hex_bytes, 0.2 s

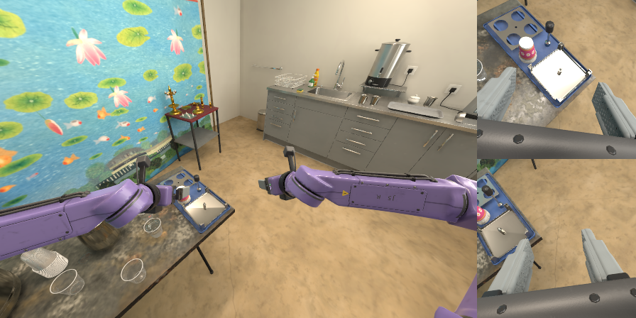R 112 398 393, -21 67 71, 96 0 29, 60. L -221 398 353, 4 67 74, 100 0 -5, 94. Base. Head -7 37. Camera 732, 0 61 80, 100 0 0

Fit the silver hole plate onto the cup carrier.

8008008008008008005E38028067FC8008008000009377FC79B800800
